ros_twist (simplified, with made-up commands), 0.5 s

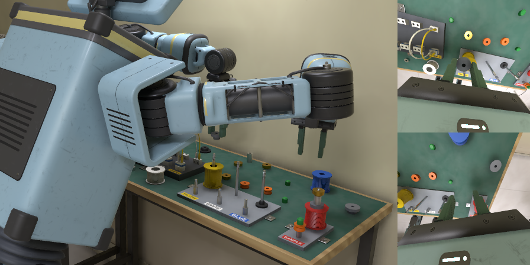R 537 -338 163, 0 0 -100, 35 -94 0, 42. L 476 -59 165, 0 1 -100, 0 -100 -1, 33. Base. Camera -593 -968 605, 70 64 -30, 68 -73 3

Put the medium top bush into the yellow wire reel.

right_twist: {linear: {x: 0.000, y: 0.000, z: 0.000}, angular: {x: 0.00, y: 0.00, z: 0.00}}
right_gripper: {position: 0.042}
left_twist: {linear: {x: -0.068, y: -0.048, z: 0.029}, angular: {x: 0.00, y: 0.00, z: 0.00}}
left_gripper: {position: 0.000}
cmd_vel: {linear: {x: 0.000, y: 0.000}, angular: {z: 0.000}}
